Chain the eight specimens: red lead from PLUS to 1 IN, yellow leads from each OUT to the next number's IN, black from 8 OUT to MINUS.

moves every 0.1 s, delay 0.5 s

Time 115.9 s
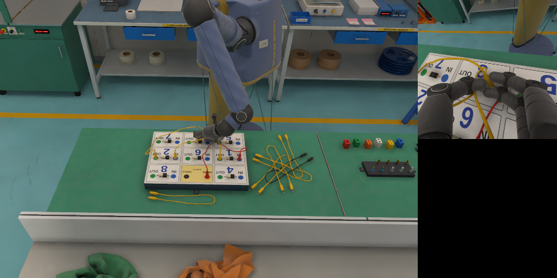C543 R501781553467574559594525522000t500488659i515512662m485502657e495631568

R502500499t500507496m500501501
R503499498t500508495i500491495
R503498497t500509495i500490495m500500501
R504498497
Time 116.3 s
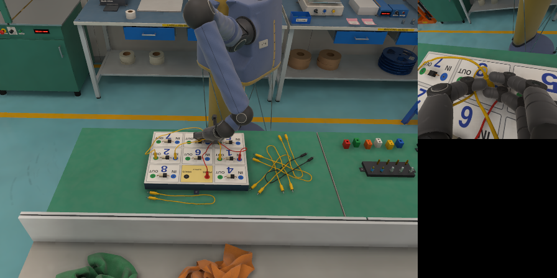C543 R501782552467574559594525522000t500488659i515512662m485502657e495632567

R504498497
R504498496
R504498496
R504499497
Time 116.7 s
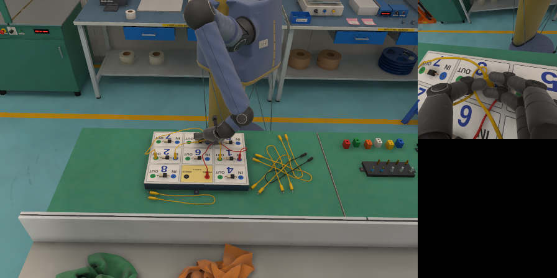C543 R502782552467573559594525522000t500488659i515511662m485502657e496632567

R503499498
hold
R501499500
hold
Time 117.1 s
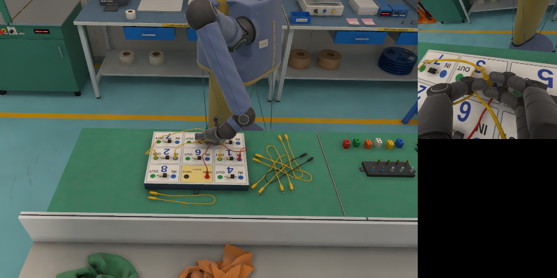C543 R503782550467573559594525522000t500487660i515512662m485502658e497632566

hold
R501499500498500499500t500515490i500485491m500496497
R501499500497500498500t500521485i500479488m500491494
R500501501496500498500t500522484i500478487m500490494
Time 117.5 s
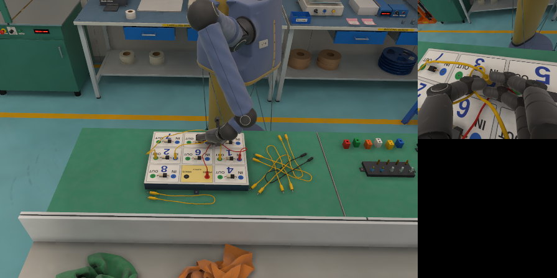C543 R504782549467573559594525522000t500487660i515512662m485502658e499633566

R500503501495500497500m500491494
R500504501495500497500t500522483i500477486
R500504501495500498500
R501507501
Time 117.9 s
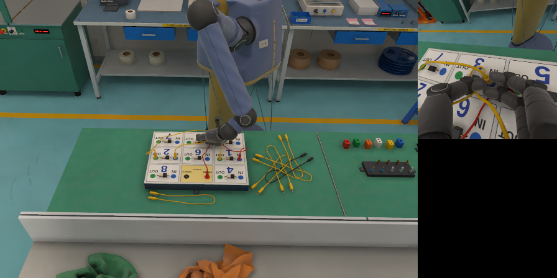C543 R504782549467574558595525521000t500487660i515512662m485501657e496632567

R500508501
R500508501
R500507502
hold
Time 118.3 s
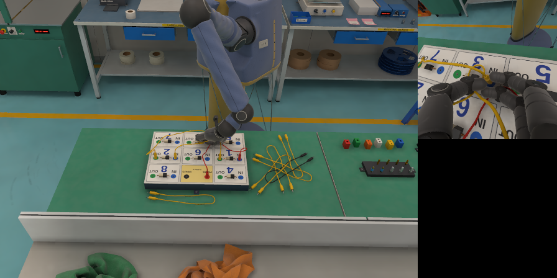C543 R504783549470578554595523520000t500488660i515513663m485499656e491632569

hold
hold
R500502501t500519487i500480489m500495496
R500499502t500508493i500491493m500506500
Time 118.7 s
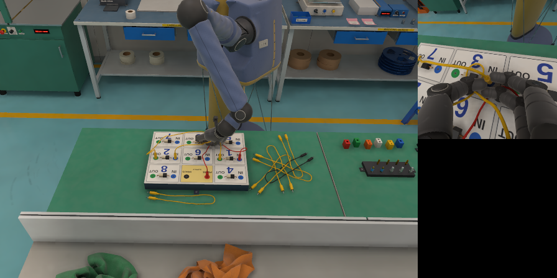C543 R504785549470579553595523519000t500488660i515513662m485499656e489633569

R500498502t500494499i500504497m500518503
R500496502t500488501i500509498m500519503
Rt500487502i500509499m500520505
Rt500492500m500518504
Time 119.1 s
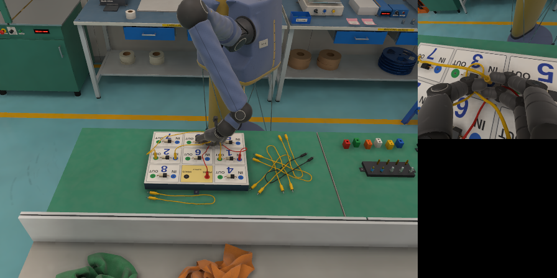C543 R504785549470580553595523519000t500488659i515513662m485499656e489633569

Rt500498499i500502500m500515503
Rm500512503
Rt500501500
Rm500507503
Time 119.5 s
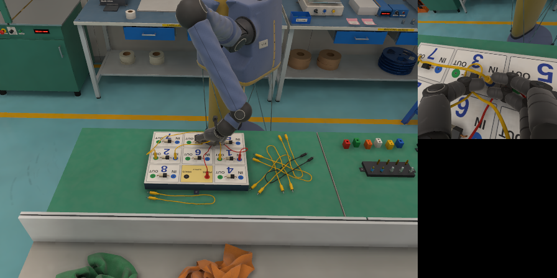C543 R504784549470580552595523519012t500481659i515518660m485513657e488632570

R501499500
R503491496m500506503e511497497
R506480492m500505502e516490500
R507462491t500503499i500498500m500496499e516480508
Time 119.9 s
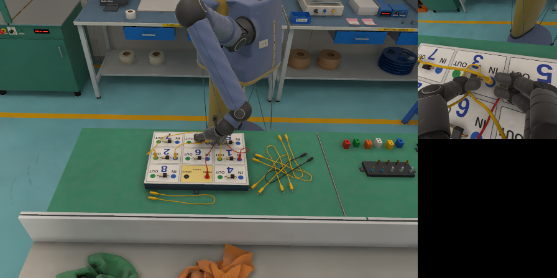C543 R504784549471580552596522519024t500476658i515522660m485524659e487632571

R508449492498500500500t500506497i500496498m500492496e514472517
R519451489494501499500t500499500i500500501m500496499e509474519
R532463484491503499500t500499501i500500501e504483513
R541478479488504498500t500501500i500498500m500499500e501494505
R545490476486504498500t500499500i500499500m500499500e497502499
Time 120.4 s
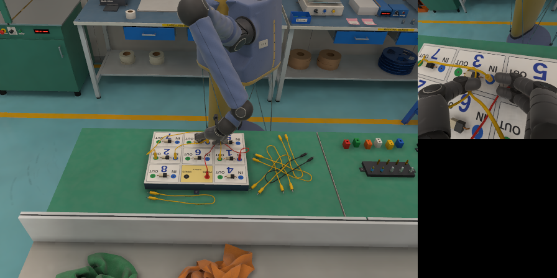C543 R505780547471580552596522519026t500477659i515522660m485529661e490629571

R546496476485504497500t500498500i500502500m500498500e494507496
R546497478484505496500t500497501
R544498479484506496500
R544498479483506495500
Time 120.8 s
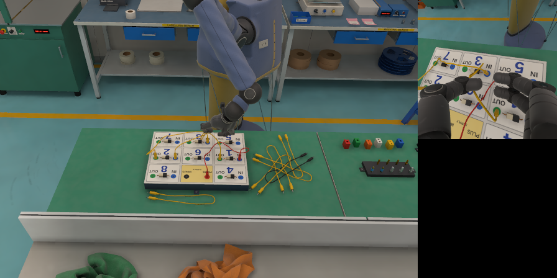C543 R514761541473585546596523515021t500478658i515520660m485524660e493617580

R545499479482505495500
R544499479482505494500
R544499479483506494500
R544500479483506494500e506506492
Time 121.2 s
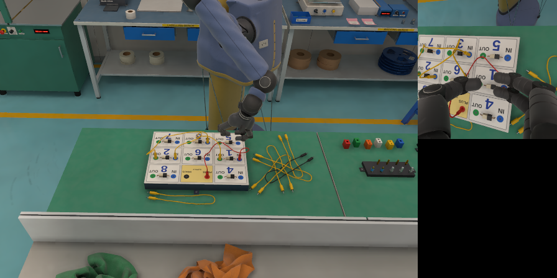C543 R534759529478594527598522504022t500477658i515521660m485522660e491618580

R544502478483506493500e510507490
R544505479484505493500
R542514479484505493500
R541524480485505493500
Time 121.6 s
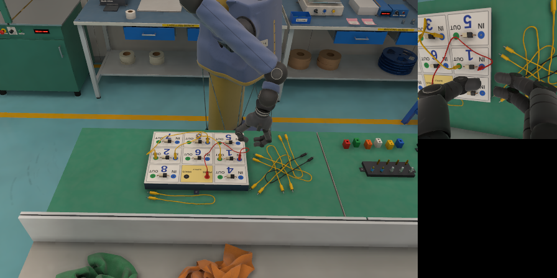C543 R557758517487599502599513490023t500477658i515522660m485522660e491621578

R538532481486504493500
R535537483487503493500
R530537486491502495500
R525533488494501497500e515534474
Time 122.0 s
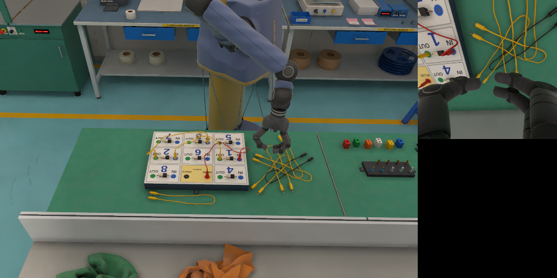C543 R574760508493598482598503480023t500477658i515522660m485522660e497622574

R516524493e504533478
R505517498e500521487
R500507500e499510494
R499501502499500499500e498504498
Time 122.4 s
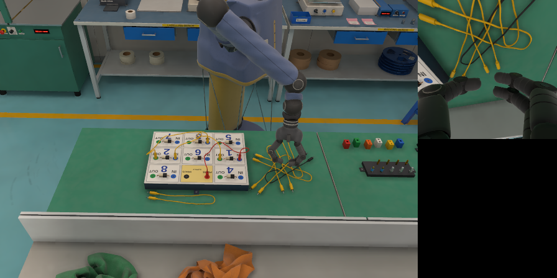C543 R592773499500593463596490474023t500477658i515522660m485522660e509629565

R500499502e499504498
hold
R500500500
R499503501500499500500
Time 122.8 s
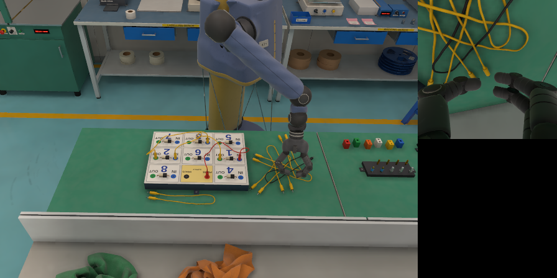C543 R599785494502591458596486474023t500477658i515522660m485522660e515639557

R499506502500498500500
R498511501500497500500
R498514501500497500500
R498516501500497500500
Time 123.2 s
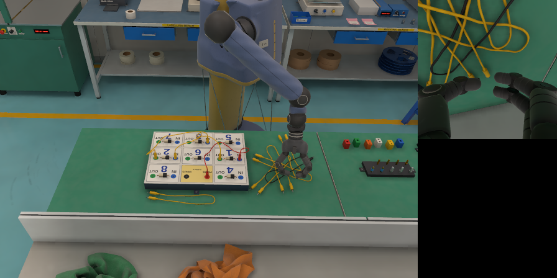C543 R599786495502591458595486474023t500477658i515522660m485522660e514640557

R499515500
R500511495
R501505490
R501501491
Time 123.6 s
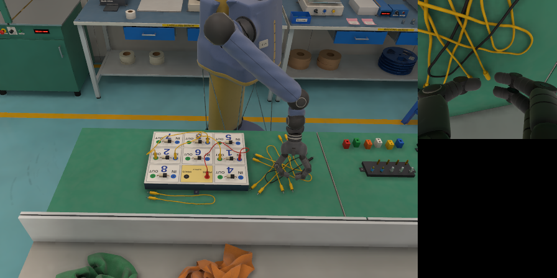C543 R599789495503591458596486477023t500477658i515522660m485522660e514642556

R501499494
R501498497
hold
hold
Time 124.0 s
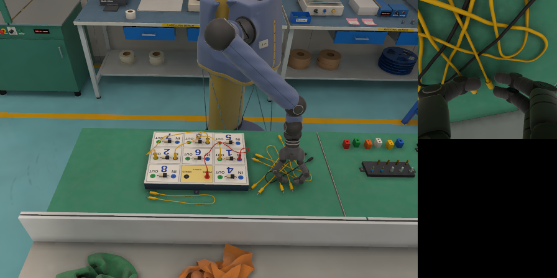C543 R598796493504591458597486479023t500477658i515522660m485522660e515646553

hold
hold
R500500500
R500500499499501500500t500505500i500496500m500496500
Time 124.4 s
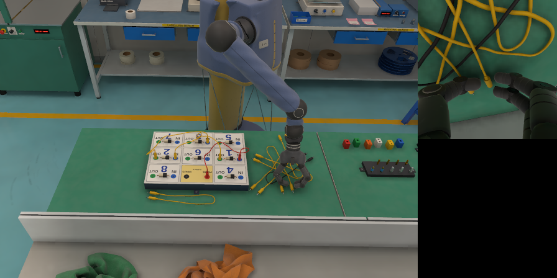C543 R599797490504591458597486479023t500477658i515522660m485522660e516647553

R500500499i500495500
R500499500t500505500i500495500m500495500
Rt500503500i500495500m500495500
Rt500503500i500495500m500495500
